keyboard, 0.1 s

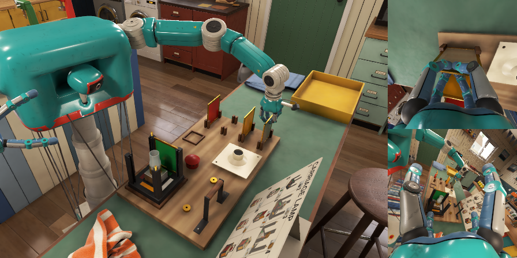R -339 354 499, 71 7 70, 66 26 -70, 126, tips 0 -73 123, 72 0 123, 0 72 123, -72 0 123. L 312 631 905, 11 98 17, 21 15 -97, 3, tips 0 8 122, 9 0 122, 0 -8 122, -8 0 122. Camera 1628, 1 60 80, 100 -2 0

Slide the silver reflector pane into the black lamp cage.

L> r11 x3
